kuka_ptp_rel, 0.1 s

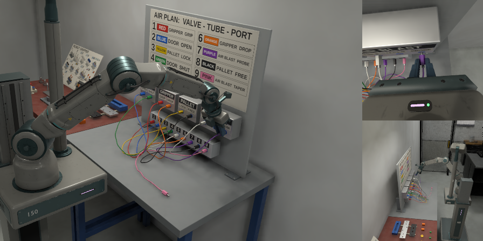R joints -48 46 31 71 -16 40 -14, 319 675 1074, 1 49 -87, 100 0 1, 15. Torso joints 573. Base. Camera 1134 -385 1686, -65 65 -40, 68 73 8

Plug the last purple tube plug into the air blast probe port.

PTP_REL {A1 -0.29, A2 0.41, A3 -0.09, A4 -0.76, A5 -0.07, A6 0.35, A7 0.01}
GRIP(0.0)
